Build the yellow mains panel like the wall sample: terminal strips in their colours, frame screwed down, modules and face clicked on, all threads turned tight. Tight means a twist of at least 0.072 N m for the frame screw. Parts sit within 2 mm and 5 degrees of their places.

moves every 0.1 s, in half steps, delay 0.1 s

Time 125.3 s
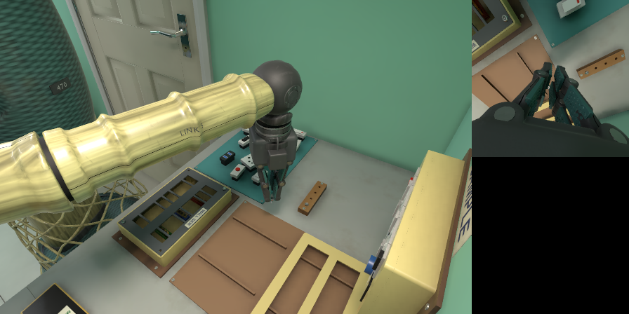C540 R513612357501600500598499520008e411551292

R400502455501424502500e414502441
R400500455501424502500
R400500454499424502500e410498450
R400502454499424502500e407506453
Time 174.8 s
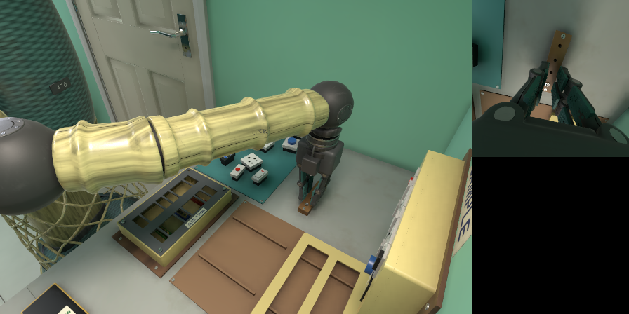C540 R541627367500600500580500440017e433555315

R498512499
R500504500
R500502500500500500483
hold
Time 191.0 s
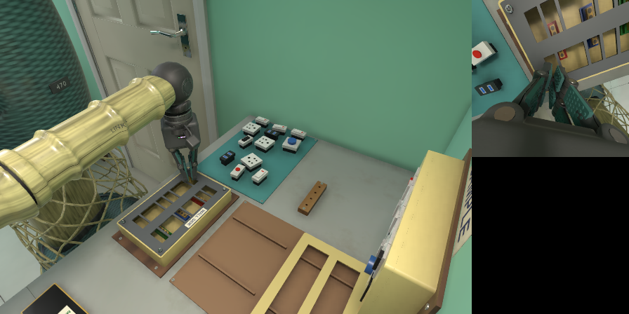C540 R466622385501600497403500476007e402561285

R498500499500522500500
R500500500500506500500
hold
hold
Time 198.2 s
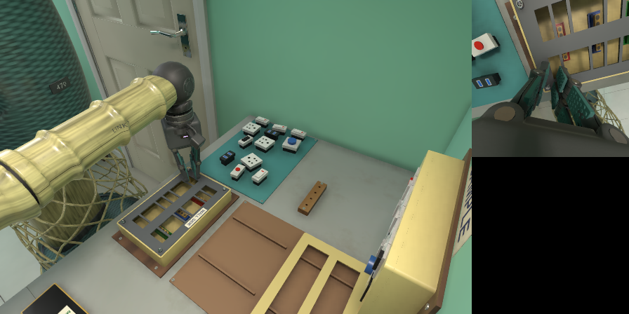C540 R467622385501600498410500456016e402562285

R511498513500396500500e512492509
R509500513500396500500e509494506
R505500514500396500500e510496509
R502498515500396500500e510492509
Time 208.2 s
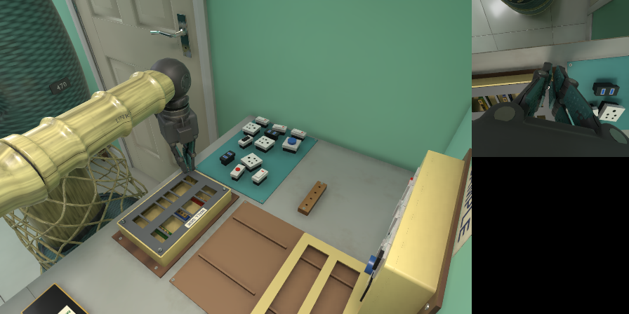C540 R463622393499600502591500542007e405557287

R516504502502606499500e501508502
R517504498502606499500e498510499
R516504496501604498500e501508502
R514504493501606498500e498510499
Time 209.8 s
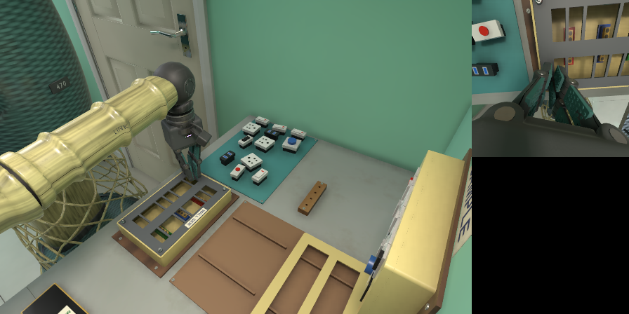C540 R467622385501600498411500455008e402563285

R490504497498574499500e498508499
R494504500500544500500
R498504501500520500500
hold
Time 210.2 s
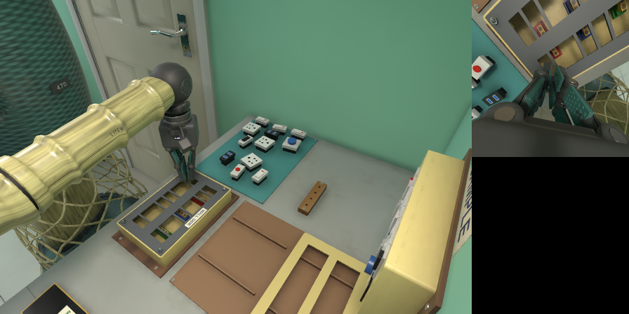C540 R465622385500600498400500496007e401565285

hold
R501504502500500500510
R501504502500500500508
hold
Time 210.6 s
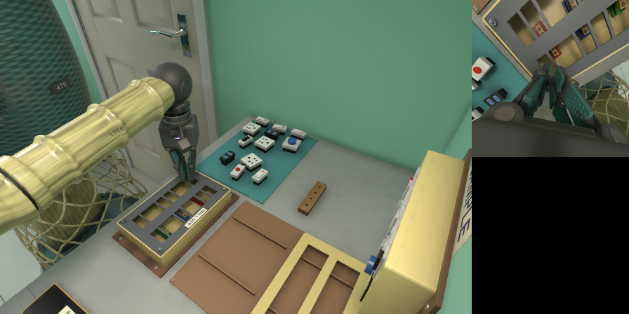C540 R465622385500600498400500498009e401564285

hold
hold
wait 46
R502502501498484499500
R506498502500462500500e503496503
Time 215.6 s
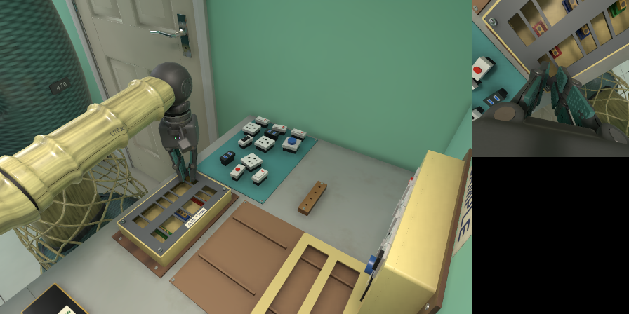C540 R465622385500600498400500498015e401564285

R509498504500434500500
R513498505500414500500e509492506
R511500507500418500500e510498509
R509506506500434500484e507500506
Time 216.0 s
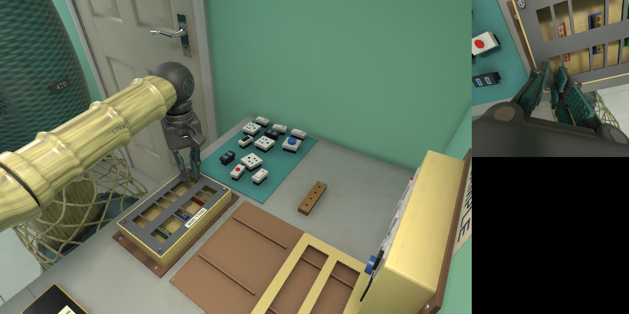C540 R467621385501600498411500454016e402563285

R505506503500460500500e503502503
hold
hold
hold
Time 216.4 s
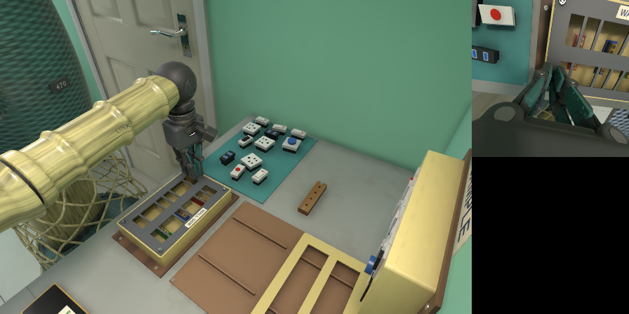C540 R468622386501600499430500428008e403563286

R499504498499516498500
R497504497499538498500
R493504494500564500500e496508499
R489504495500588500500e493514496
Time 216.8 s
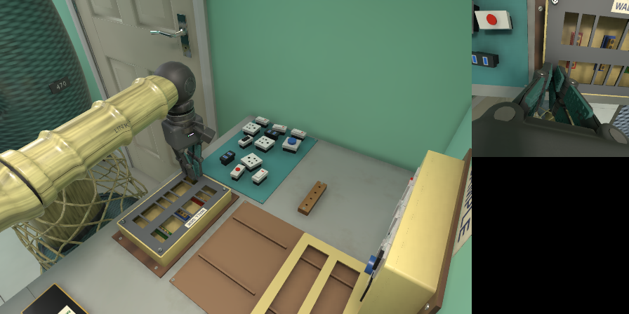C540 R468622386502600498422500437007e403562285

R489504495498588499500e496512499
R490504499498572499500e498508499
R494504500500546500500
R498504501500520500500
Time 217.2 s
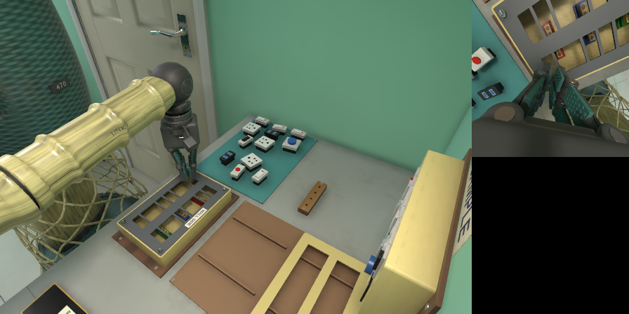C540 R466622385500600497401500489008e401564285

hold
hold
R500504500500504500510
R500504500500502500507
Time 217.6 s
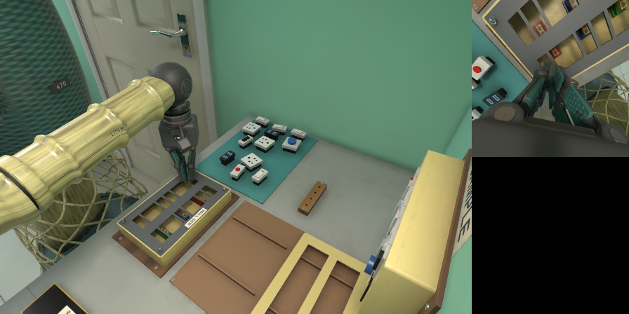C540 R465622385500600498400500497007e401564285

hold
hold
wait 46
R502502501
R502486501
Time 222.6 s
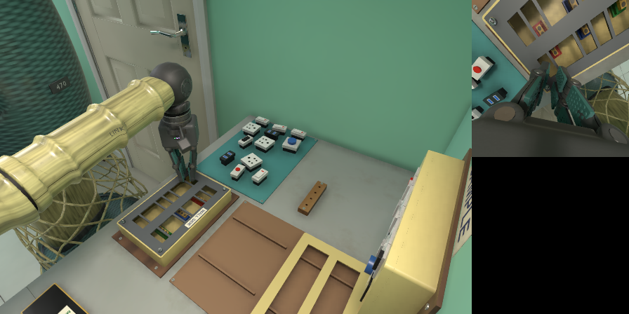C540 R465622385500600498400500497015e401564284

R503470503498498499500e507486504
R513460514500484500500e519480513
R528462528500466500500e533482523
R549476542499444502500e552486538
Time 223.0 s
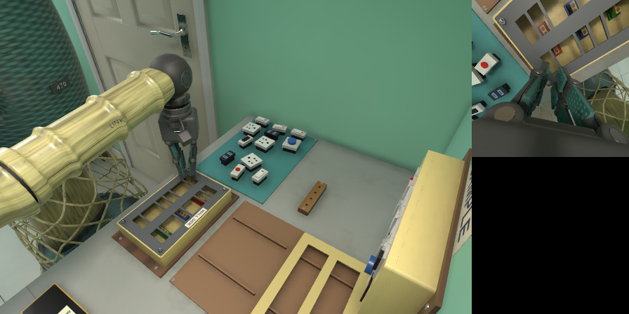C540 R467617386500600498400500492015e403562285

R563492553499426502535e565492552
R567500559499420502500e565498554
R567500559500418500500e560496555
R568500557502418501500e559494559
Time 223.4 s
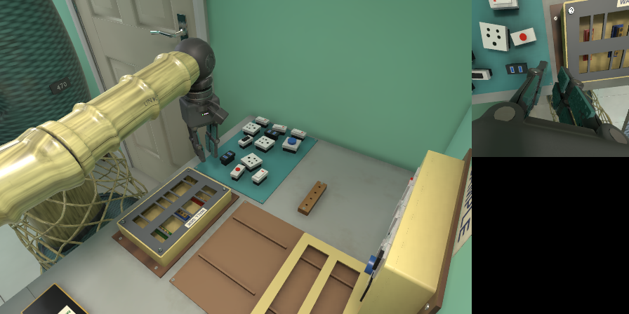C540 R479614396500600498416499445031e416560296

R567500559502418501500e557494560
R567500559500418500500e554496562
R568496557501420498500e552492563
R566500556500418500500e547498564
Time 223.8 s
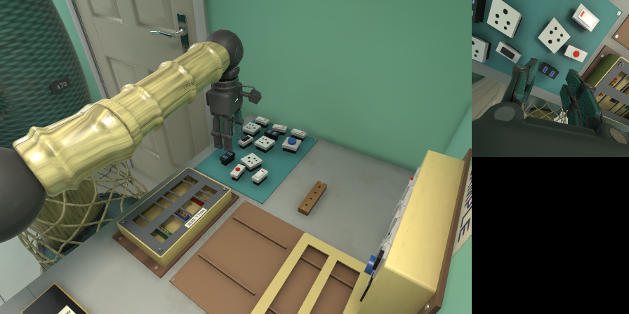C540 R494613409500600498463499407050e428558309

R568500557502418501500e548498568
R567500559502418501500e543496567
R565502558500418500500e542500569
R568496557501418498500e541490573
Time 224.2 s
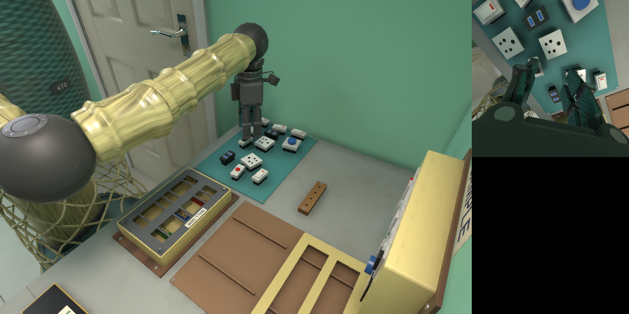C540 R508614421499600499524499403050e439558324

R564506556502422501500e534504569
R556510546502434499500e531502564
R540530535501450498500e522512549
R520538518501472498500e509520523
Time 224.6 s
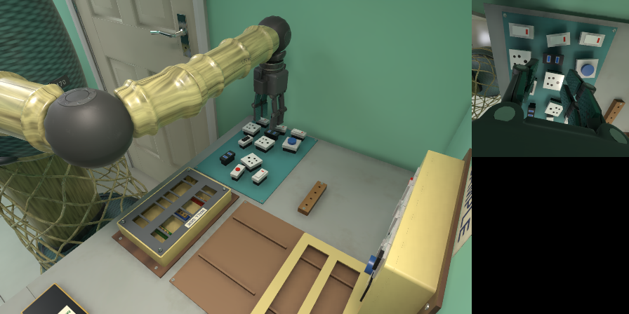C540 R522614433499600500572501431050e447557339

R507532504e502518507
R501518498
R498510499
hold
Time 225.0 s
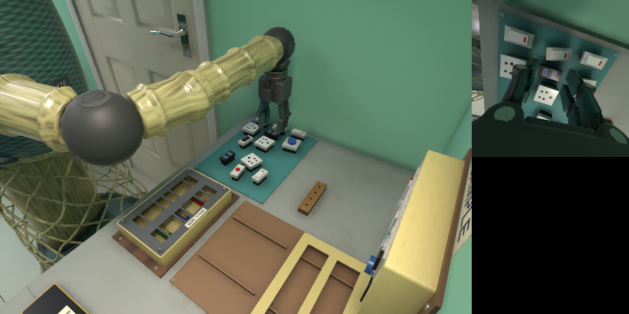C540 R524621435500600500580500440050e448561342

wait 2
R500500500
hold
R498500499
hold
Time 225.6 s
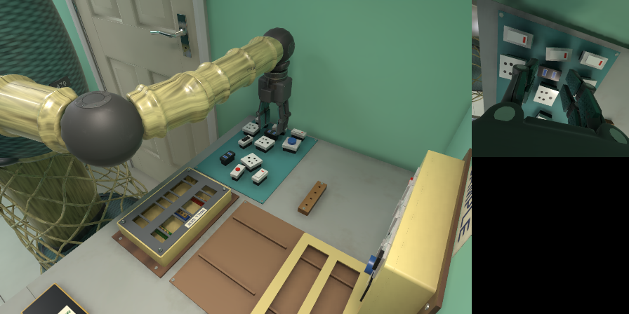C540 R525621435500600500580500440050e448561342

hold
R500502500
R500510500
R499520502
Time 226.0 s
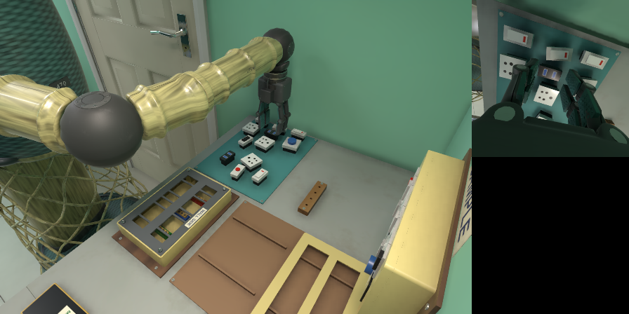C540 R524622435500600500580500440050e448561342

R499526502
R499524502e498516499
R500514500
R500504500
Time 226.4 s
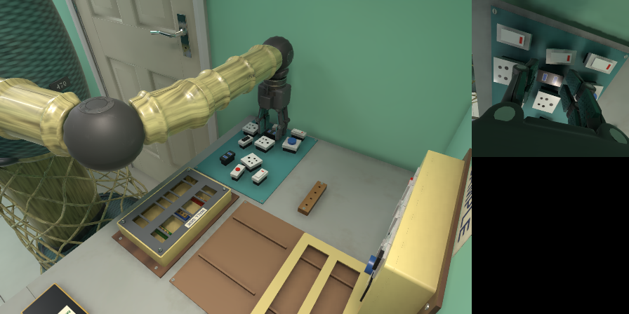C540 R524627435500600500580500440050e448563342

hold
R499498502500500500460
R500500500500500500460
R500500500500500500460
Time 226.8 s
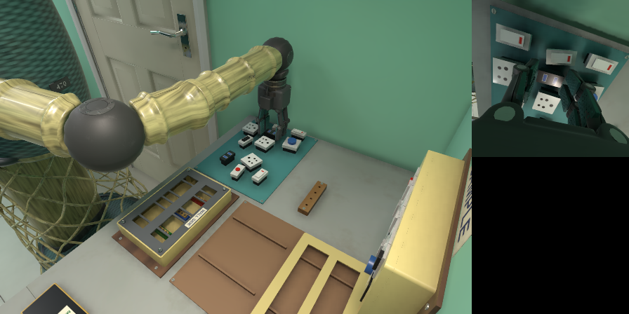C540 R524627435500600500580500440049e448564342

R500500500500500500490
R500500500500500500490
R500500500500500500490
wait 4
R500484500
R498466499
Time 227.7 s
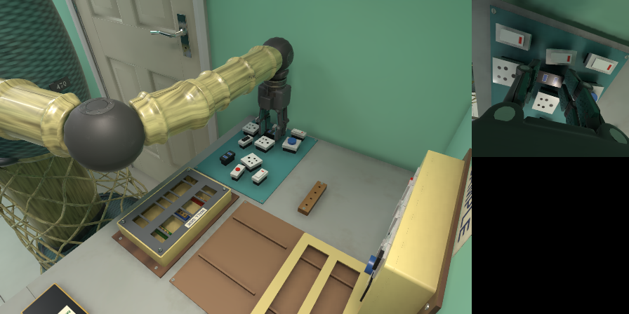C540 R524627435500600500580500440043e448564342

R498446499e499476496
R494438498e498474493
R485440486e494468482
R471446470e482472458
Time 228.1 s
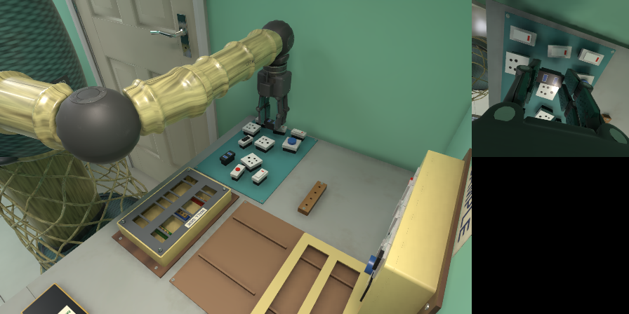C540 R523615434500600500580500440043e448558341

R448466447e471488437
R434484429e458492417
R427500423e447502408
R427500423e445504411
